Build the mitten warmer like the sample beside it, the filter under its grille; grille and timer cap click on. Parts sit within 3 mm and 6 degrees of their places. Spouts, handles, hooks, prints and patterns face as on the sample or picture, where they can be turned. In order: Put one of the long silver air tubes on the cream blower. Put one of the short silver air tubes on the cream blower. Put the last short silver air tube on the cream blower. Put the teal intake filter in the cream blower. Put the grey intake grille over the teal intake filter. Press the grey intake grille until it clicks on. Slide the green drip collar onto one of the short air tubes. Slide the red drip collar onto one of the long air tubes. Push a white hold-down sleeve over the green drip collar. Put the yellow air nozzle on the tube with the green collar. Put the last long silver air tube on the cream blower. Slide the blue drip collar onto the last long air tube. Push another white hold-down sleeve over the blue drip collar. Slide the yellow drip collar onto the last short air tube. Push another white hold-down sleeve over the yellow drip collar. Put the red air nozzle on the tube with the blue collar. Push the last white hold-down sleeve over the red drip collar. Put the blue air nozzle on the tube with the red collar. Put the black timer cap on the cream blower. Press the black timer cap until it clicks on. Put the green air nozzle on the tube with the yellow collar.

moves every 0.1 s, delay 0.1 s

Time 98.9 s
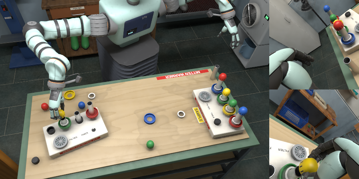C552 R422699375497600496478496403025t513519604i520557605m506557605e384661460 L612684470500600500447500585081t513510603i518411604m503410605e621654561

hold
hold
Rt502517495m499492498
hold
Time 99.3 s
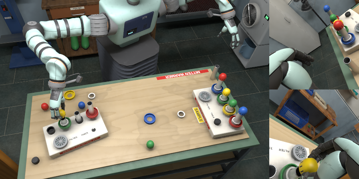C552 R422699375497600496478496403025t513519604i520557605m506557605e384661460 L612684470500600500447500585081t513510603i518411604m503410605e621654561

R499499501t502520494i498489497m499491497
R499501501500499500500t502521494
R499502501500498500500
R498502501500497499500
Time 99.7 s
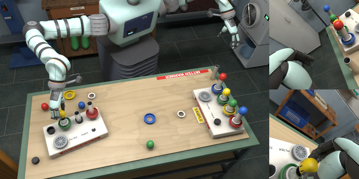C552 R422700375497600497479496402025t513520604i520557605m505557605e383661460 L612684470500600500447500585081t513510603i518411604m503410605e621654561

R498503501500497499500i499488497
R499504501
R499505501
R500507501
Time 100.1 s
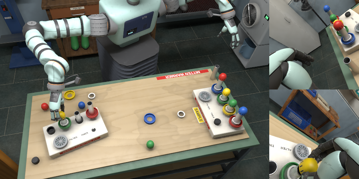C552 R421702375498600497482496402025t513520604i520557605m505557605e383662461 L612684470500600500447500585081t513510603i518411604m503410605e621654561

R500507501
R499506501
R498507500
R498508499
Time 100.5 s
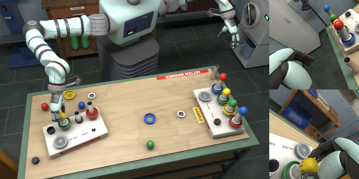C552 R421705375498600496482496402025t513520604i520557605m505557605e383661461 L612684471500600500447500585081t513510603i518411604m503410605e621654561

R498506500
hold
hold
Rt501516496i499491498m500493498 L505498501
